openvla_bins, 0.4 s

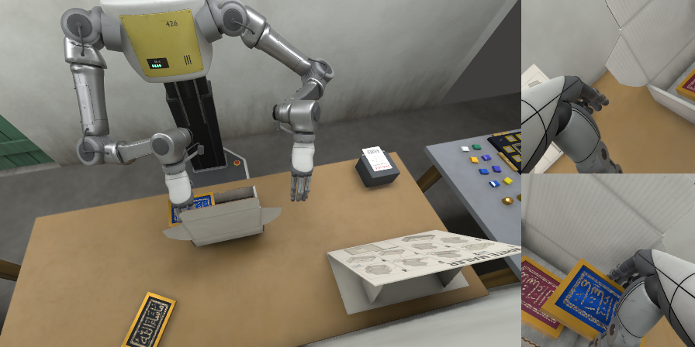R -227 113 824, 0 56 83, 22 81 -55, 93, tips 10 -1 134, 25 109 136, 7 108 136, -11 108 132. L 115 30 838, 0 62 78, 4 -78 62, 104, tips 9 10 133, 25 -113 135, 7 -113 135, -11 -113 131. Base. Camera 877, 0 -55 -83

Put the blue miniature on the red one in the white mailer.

194 123 145 127 128 129 192 128 128 128 128 128 128 128 128 128 128 128 128 128 128 128 128 128 128 255 128 128 128 128 128 128 128 128 128 128 128 128 128 128 128
